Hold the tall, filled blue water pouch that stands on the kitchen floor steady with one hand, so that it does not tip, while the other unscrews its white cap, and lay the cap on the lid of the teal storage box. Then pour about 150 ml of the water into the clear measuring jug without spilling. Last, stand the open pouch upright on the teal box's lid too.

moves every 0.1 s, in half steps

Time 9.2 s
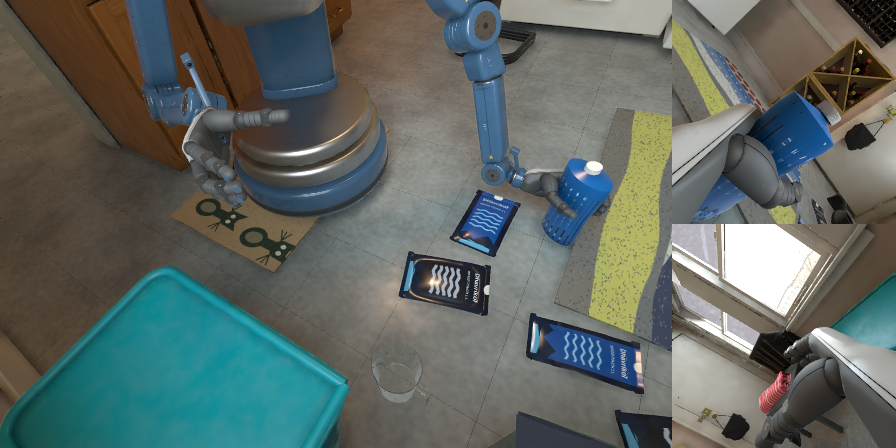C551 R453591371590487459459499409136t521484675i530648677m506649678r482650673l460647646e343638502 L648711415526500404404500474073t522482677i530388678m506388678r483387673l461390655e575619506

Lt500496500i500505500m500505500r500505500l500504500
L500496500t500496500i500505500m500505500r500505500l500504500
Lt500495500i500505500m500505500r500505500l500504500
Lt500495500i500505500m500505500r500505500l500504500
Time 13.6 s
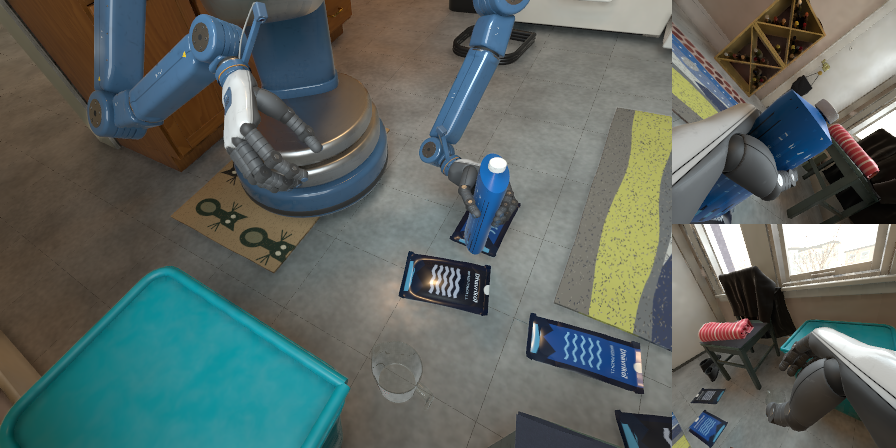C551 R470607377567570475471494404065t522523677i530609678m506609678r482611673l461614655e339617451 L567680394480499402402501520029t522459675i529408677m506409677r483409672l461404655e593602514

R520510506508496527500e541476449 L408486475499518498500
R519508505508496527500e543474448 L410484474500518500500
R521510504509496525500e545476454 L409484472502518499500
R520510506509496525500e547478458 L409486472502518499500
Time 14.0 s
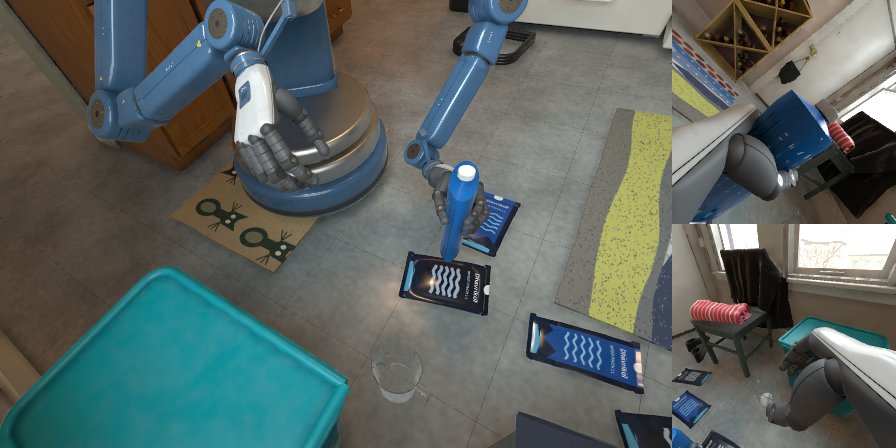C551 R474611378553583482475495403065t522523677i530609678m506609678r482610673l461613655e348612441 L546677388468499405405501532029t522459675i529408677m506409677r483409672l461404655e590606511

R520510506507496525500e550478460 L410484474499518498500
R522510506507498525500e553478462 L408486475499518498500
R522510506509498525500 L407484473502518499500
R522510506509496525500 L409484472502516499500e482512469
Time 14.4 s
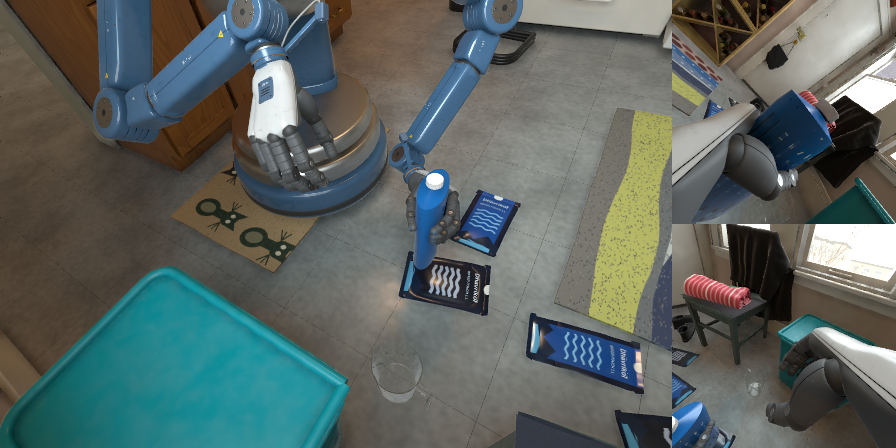C551 R478614380537592487477496403065t522523677i530609678m506609678r482610673l461614655e359608433 L526675382456499410410502543029t522459675i529408677m506409677r483409672l461404655e586609506

R522512506509496526500 L408484475502516499500
R522512506508498527500 L409486472501518497500
R520512506507498525500 L407486473501518497500
R520512506508496523500 L409484472499518498500
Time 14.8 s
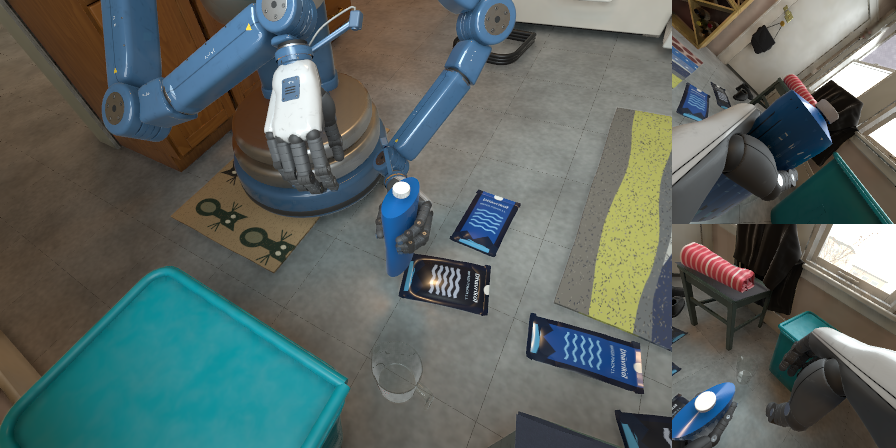C551 R482618381519598494480497402065t522523677i530609678m506609678r482610673l461613655e371603427 L506673376446499416416502554029t522459675i529408677m506409677r483409672l461404655e581613500

R519510505508496523500 L410484474502518499500
R519508505507498521500 L414484472502516499500t500466488
R515508504505498517500 L422488477502514499500e476510465
R511506504504498514500 L435490481501512497500
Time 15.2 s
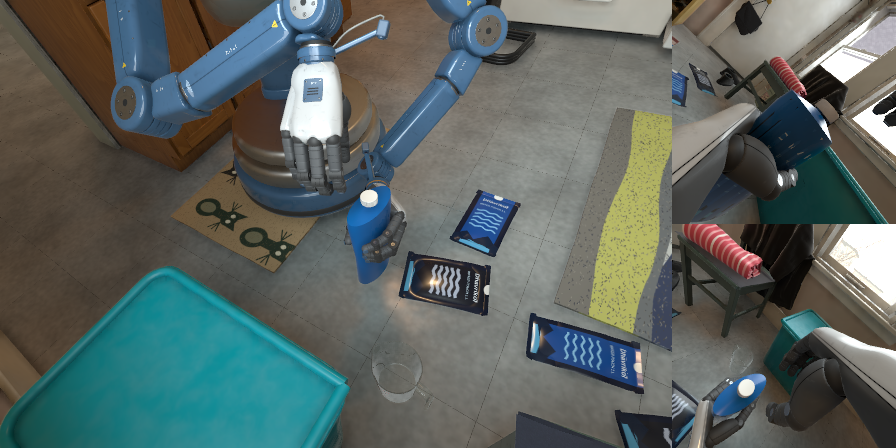C551 R485620382504600499482500402065t522523677i530609678m506609678r482610673l461613655e381599424 L488670371437498422422502563029t522459675i529408677m506409677r483409672l461404655e575616493

R508504503502498510500 L452490486501510497500
R506500504501500506500 L467492490501508497500
Re507492495 L483494496
R501498502500500500500
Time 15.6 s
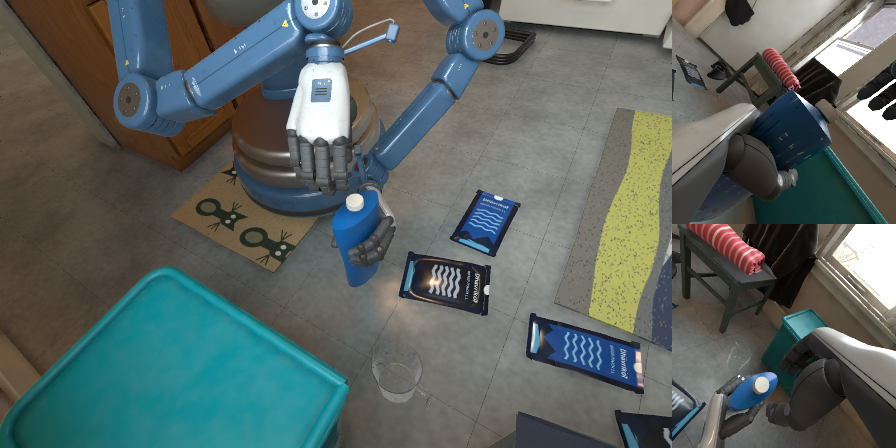C551 R486621383500600499482500402065t522523677i530609678m506609678r482610673l461613655e384597423 L482670369434499425425503566029t521459675i529408677m506409677r483409672l461404655e572617490

hold
hold
hold
hold
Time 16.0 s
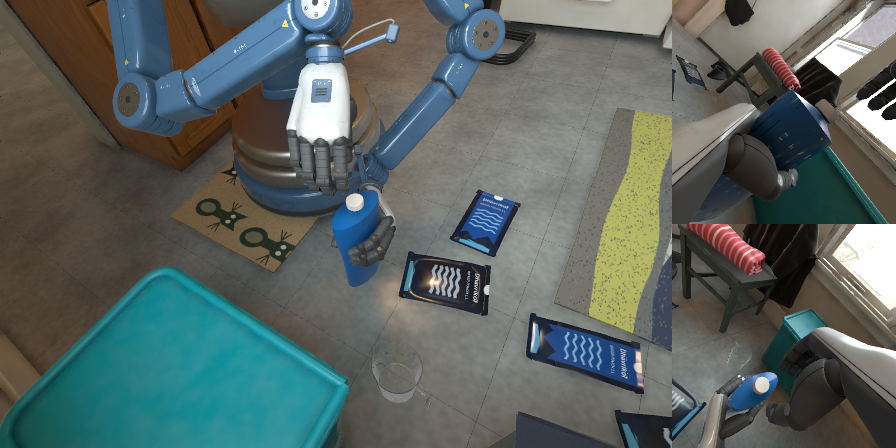C551 R486621383500600500482500402065t522523677i530609678m506609678r482610673l461613655e384597423 L482670369434499425425503566029t521459675i529408677m506409677r483409672l461404655e572617490

R498496501
hold
hold
hold
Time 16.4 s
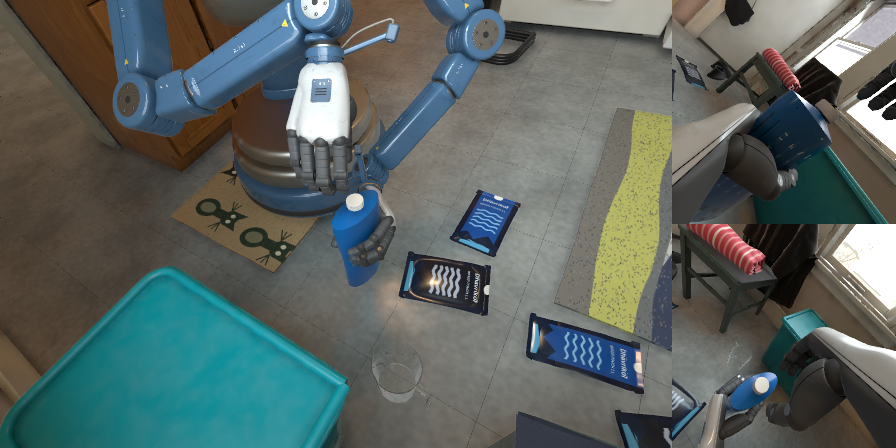C551 R486621382500600500482500402065t522523677i530609678m506609678r482610673l461613655e384597423 L482670369434499425425503566029t521459675i529408677m506409677r483409672l461404655e572617490

R500502500t500504500i500496500m500497500r500496500l500495500
R501508497t500505500i500495500m500495500r500495500l500494500
R505518496499498503500t500505500i500495500r500495500l500494500
R508526492t500504500i500495500m500495500r500495500l500494500
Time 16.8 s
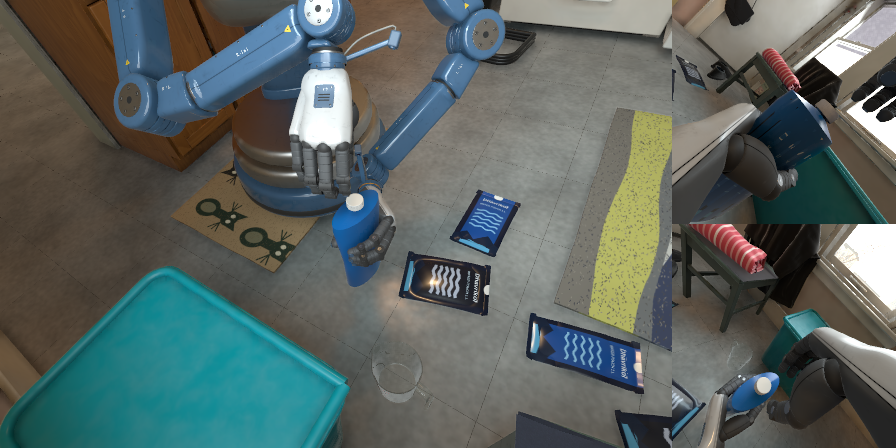C551 R487624382499600500483499401055t522528677i530604678m506605678r482605673l461607655e384597423 L482670369434499425425503566029t521459675i529408677m506409677r483409672l461404655e572617490

R509532492t500504500i500495500m500495500r500495500l500494500
R509536490498500501500t500504500i500495500m500495500r500495500l500494500
R509538490t499504500i500495500m500495500r500495500l500495500
R508536492498500501500t499504500i500495500m500495500r500495500l500495500e504504505
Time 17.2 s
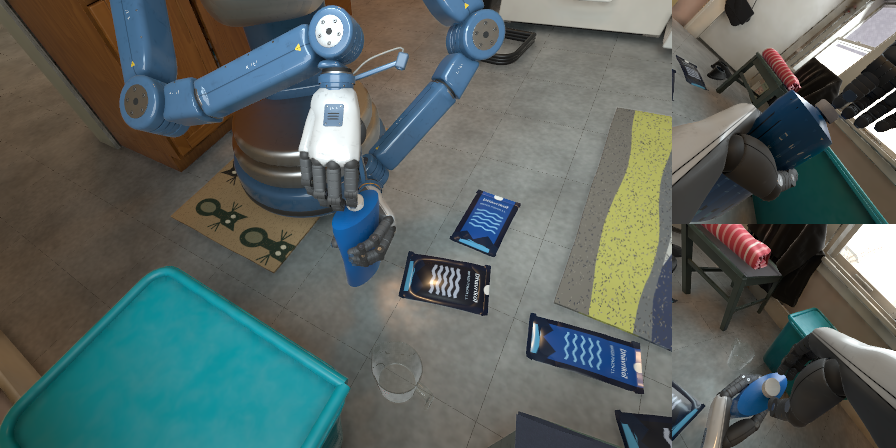C551 R489632379498600499483499401044t521532677i530598678m506599678r482599673l461600655e386599424 L482670369434499425425503566029t521459675i529408677m506409677r483409672l461404655e572617490

R503532497t500504500i500495500m500495500r500495500l500495500
R499526498t500505500i500495500m500495500r500495500l500495500
R498520501t500505500i500495500m500495500r500495500l500495500
R499512503t500505500i500495500m500495500r500495500l500496500
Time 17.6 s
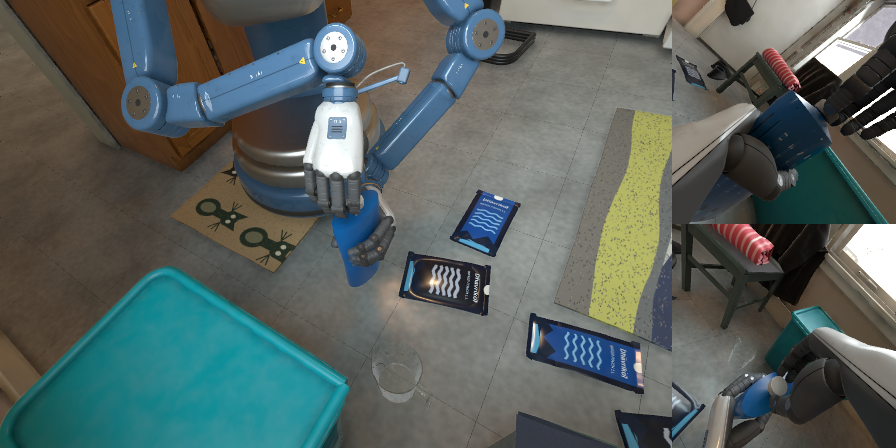C551 R489638379498600499483499401034t521537677i530592678m506592678r482593673l461594655e385600426 L482670370434499425425503566029t521459675i529408677m506409677r483409672l461404655e572617490

R499504503500500500500t500500499i501500500m500495500r500495500l500495500
Ri500501500m500495500r500495500l500496500
R498500501500490500500m500495500r500495500l500496500
R498500501500476500500m500495500r500495500l500496500
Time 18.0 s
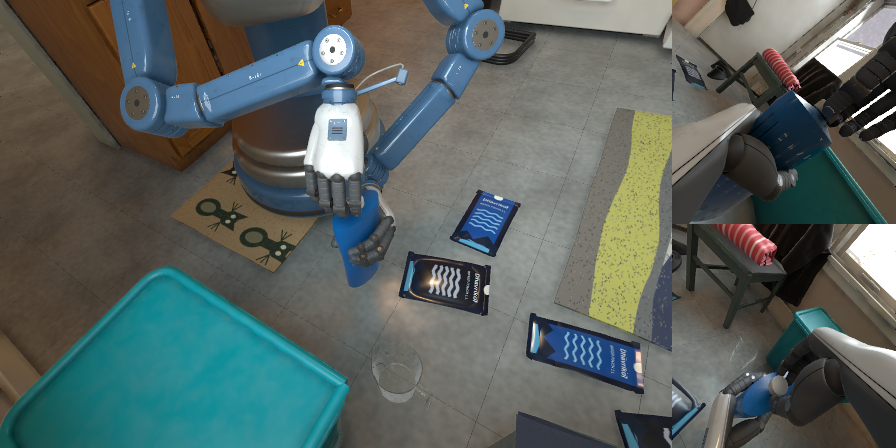C551 R489639379497600499488499401032t521536676i530593678m506586678r482586673l461589655e385601426 L482670369434499425425503566029t521459675i529408677m506409677r483409672l461404655e572617490

R498498501500458500500t500506500i500495499m500499500r500497500l500498500 Lt500467489m501508498r500506498l501501500
R498496501502442499500t501522495i500487496m500497498e433478481
R498496501504428498500t503536489i499480494m500494497
R498496501504418498500t502538486i499477492m500492496
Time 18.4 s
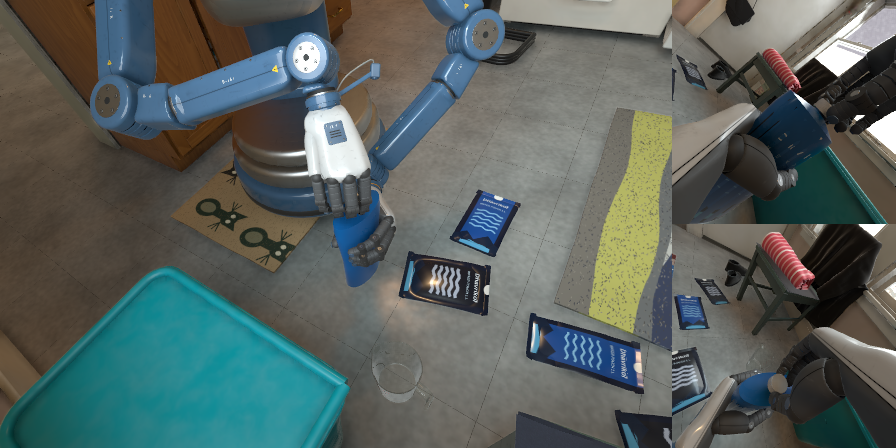C551 R489639379496600499533500405026t524542676i530593678m506584677r483584673l461587655e372596422 L482670369434499425425503566029t522459676i529408677m506409677r482409672l462404655e572617490

R498496501504412498500t500537487i499474492m501491497e417460480
R498496501503412497500i499472491m501490496r500498500l500498500
R498494501505418496500
R498496501505422498500
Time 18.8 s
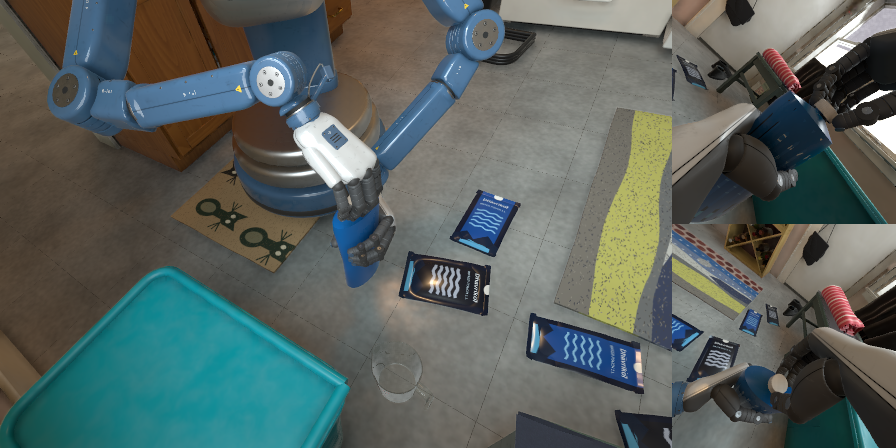C551 R489638379496600498582502443025t522542676i530593679m506584677r483583673l461585655e358587418 L482670370434499425425503566029t521460676i529409677m506409677r482409672l462404655e572617490

R498496501505426498500
R497496499505432498500
R498496501505434498500e502450475
R498496501504436498500
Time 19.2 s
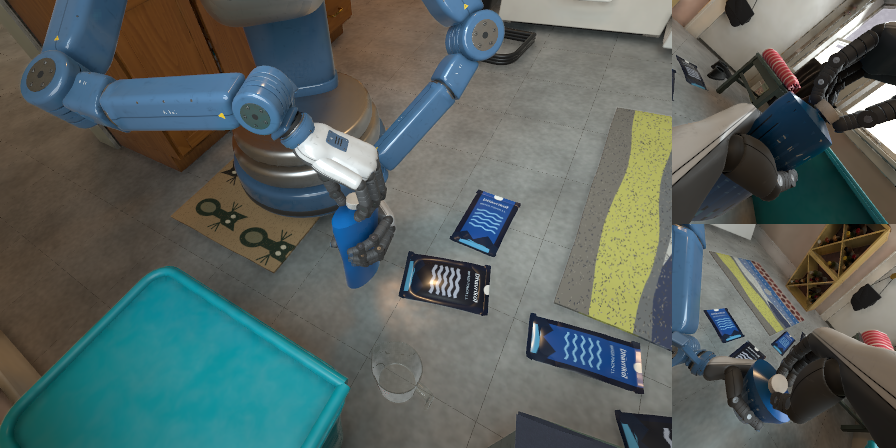C551 R489638379497600498600503490025t521542676i530593679m506584677r483582673l461585655e356577413 L482670369434499425425503566029t521460676i529409677m506409677r482409672l462404655e572617490

R497494499504436498500
R498496501504434500500
R498496501505432502500
R499496503503428503500e572484486
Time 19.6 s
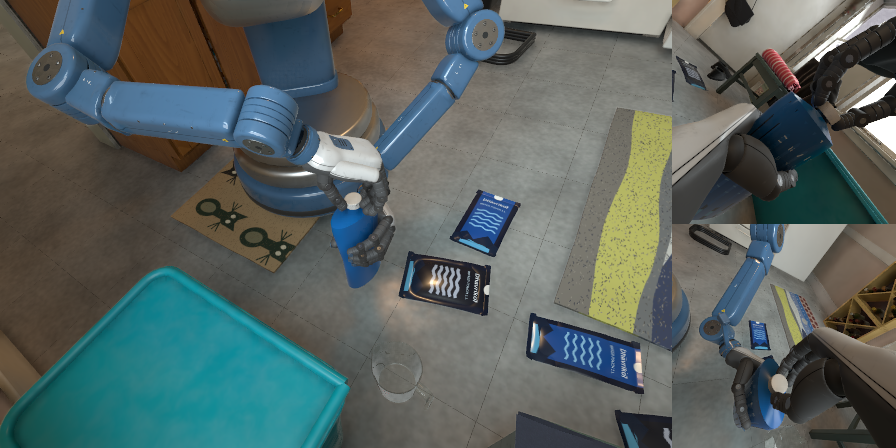C551 R489638379498600499592502539025t521542676i530593679m506584677r483582673l461585655e364574410 L482670369434499425425503566030t520460676i529409677m506409677r482409672l462403655e572617490

R498496501503426503500e582470482
R498496501503426503500
R500496500503440503500
R501496502502456504500
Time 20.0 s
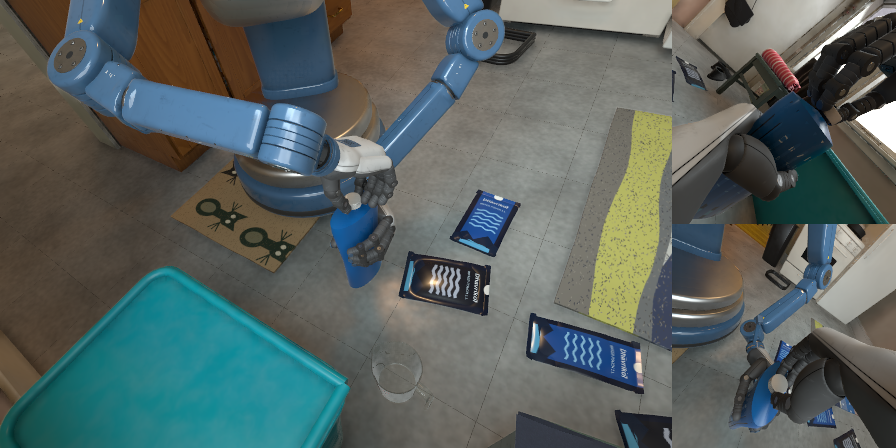C551 R489638378499600499563501578025t521542676i530593679m506584677r483582673l461585655e379569407 L482670369434500425425503566030t520460676i529409677m506409677r482409672l462403655e572617490

R498496501499476503500
R498498501499492503500
hold
hold
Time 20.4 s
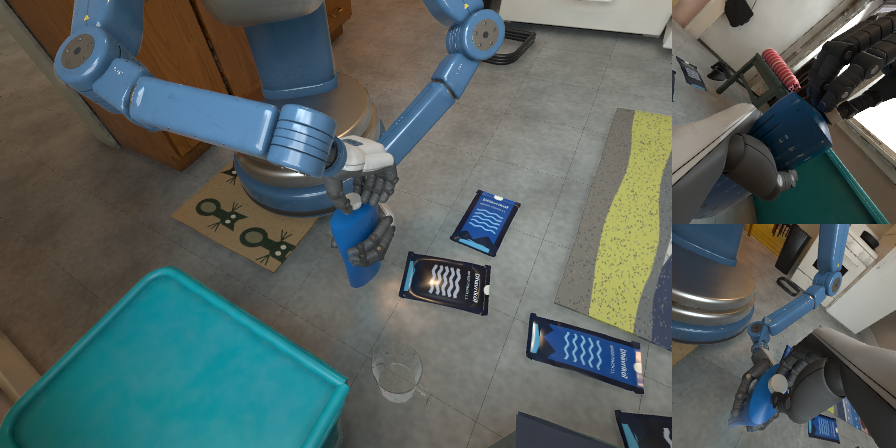C551 R489638378498600499557502582025t521542676i530593679m506584677r483582673l461585655e384568407 L482670369434500425425503566030t520460676i529409677m506409677r482409672l462403655e572617490

Rt502528491i499479494m501493498 Lt502466488m500507497l499501500
Rt501510497i500493498m500498499
Rt500499500i500501500m500500499
Rm500500499r500501500l500501500
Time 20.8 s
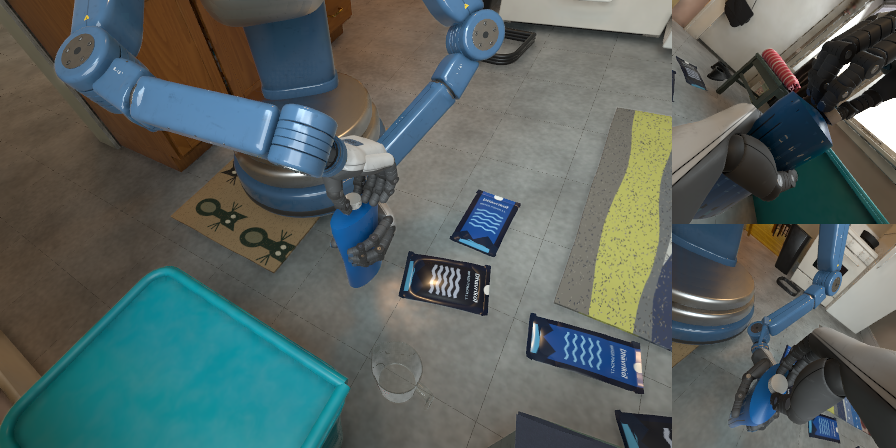C551 R490638378498600499557502582029t521540676i530595679m505586677r483582673l461585655e384568407 L482670369434500425425503566030t520460676i529409677m506409677r482409672l461403655e572617490

Rt500499500m500501500r500502500l500502500
Ri500500499
Rt500498500i500502500m500502500r500504500l500504500
Rt500494500i500505499m500509500r500509500l500509500
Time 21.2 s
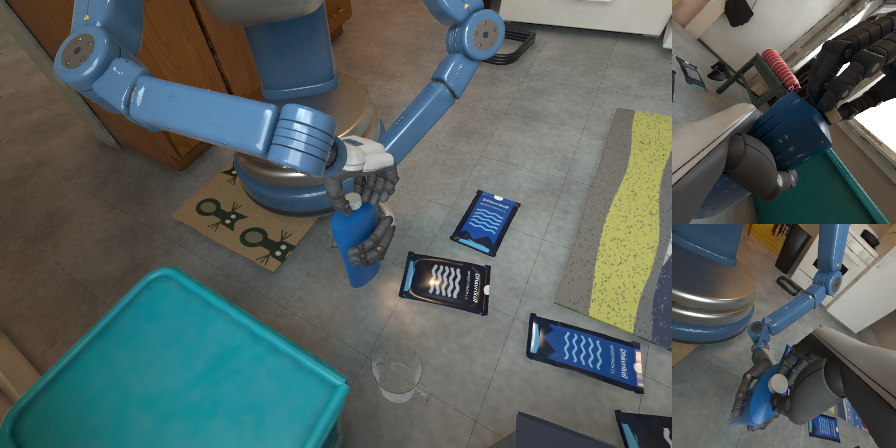C551 R489638378498600499557502582032t521539676i530597679m505588677r483586673l461588655e384568407 L482670369434500425425503566030t520460676i529409677m506409677r482409672l461403655e572617490

Rt500491500i499508499m501514500r500512500l500513500
Rt500490501i499511499m501517500r500517500l500515501
R499496503t500495500i500505500l500512500
Ri501500500m500504500
